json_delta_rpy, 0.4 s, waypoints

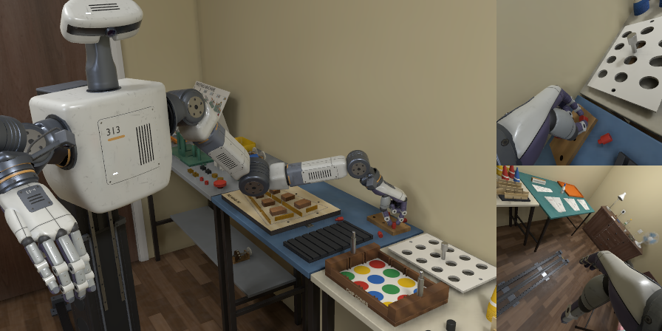R 445 -368 369, 0 0 -100, 100 0 0, 96, tips 15 -12 123, 21 106 124, 4 106 125, -13 107 122, -28 104 102. L 492 679 40, 4 3 -100, -77 -63 -5, 2, tips 15 -34 124, 16 -58 125, 7 -44 70, -10 -40 62, -21 -39 55. Base. Camera 1075 -665 751, -62 71 -34, 76 65 -5

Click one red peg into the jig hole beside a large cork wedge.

{"right": {"position": {"x": -0.1, "y": 0.0, "z": 0.1}}, "left": {"position": {"x": -67.3, "y": -13.3, "z": 41.4}, "rotation": {"roll": 0.1, "pitch": 0.0, "yaw": 0.0}, "grip": 0.00, "thumb": {"thumb_x": 0.8, "thumb_y": -9.2, "thumb_z": -2.7}, "index": {"index_x": 1.9, "index_y": 7.3, "index_z": -2.4}, "middle": {"middle_x": 0.0, "middle_y": -0.1, "middle_z": -4.3}, "ring": {"ring_x": 0.0, "ring_y": 0.0, "ring_z": -2.9}, "little": {"little_x": 0.1, "little_y": 0.0, "little_z": -2.5}}}
